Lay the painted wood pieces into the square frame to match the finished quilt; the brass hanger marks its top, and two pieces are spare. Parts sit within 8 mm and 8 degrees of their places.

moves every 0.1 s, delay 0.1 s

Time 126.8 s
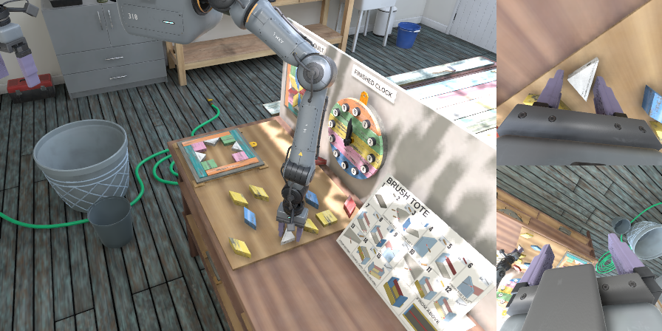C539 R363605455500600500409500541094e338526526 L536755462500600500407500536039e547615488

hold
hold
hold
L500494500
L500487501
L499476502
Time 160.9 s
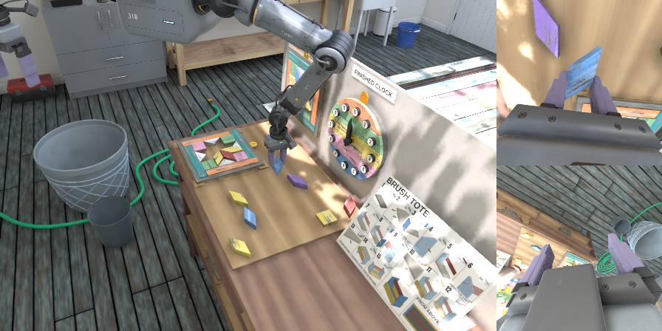C539 R363605455500600500409500541094e338526526 L524737547500600500403500475039e559611506

L450501548500526501500e479547519
L450501550500526500500
L450501549500526500500
L451501549500525500500
L454502546500520500500
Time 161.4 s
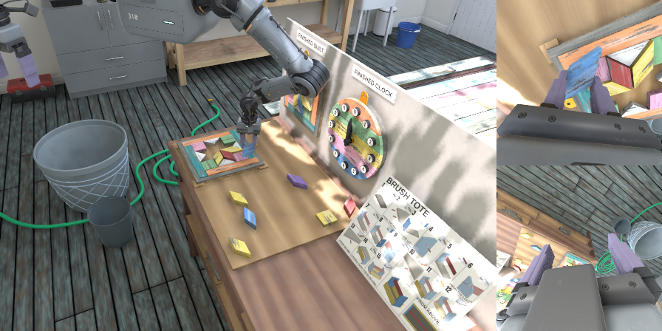C539 R363605455500600500409500541094e338526526 L496737574500600500403500523039e544638519

L457503542500514500500
L465505534500508500500
L473508526
L484510517
L492510508
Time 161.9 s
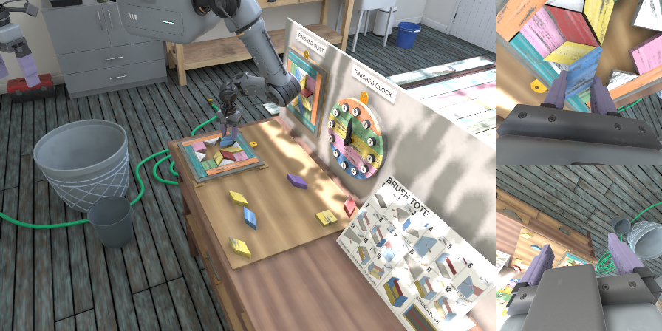C539 R362605456500600500409500541094e338526526 L479741591500600500407500536039e528651533

L498506502
hold
hold
hold
L500503500
L500506500
